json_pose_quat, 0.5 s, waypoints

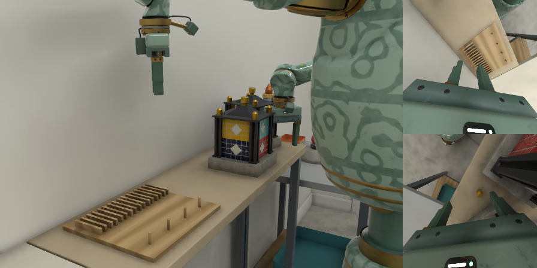R 482 -139 46, 0 0 -100, 30 95 0, 88. L 396 335 266, -1 -1 -100, -93 36 0, 34. Base. Camera -383 701 379, 82 -51 -25, -53 -85 0
{"right": {"position": [0.482, -0.139, 0.046], "rotation": [0.000, 0.151, 0.988, 0.000], "gripper": 0.088}, "left": {"position": [0.396, 0.335, 0.266], "rotation": [0.004, 0.565, -0.825, 0.002], "gripper": 0.034}, "base": [0.000, 0.000, 0.000]}

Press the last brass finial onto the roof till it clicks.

{"right": {"position": [0.482, -0.140, 0.040]}, "left": {"position": [0.396, 0.336, 0.267], "rotation": [0.005, 0.565, -0.825, -0.001]}}
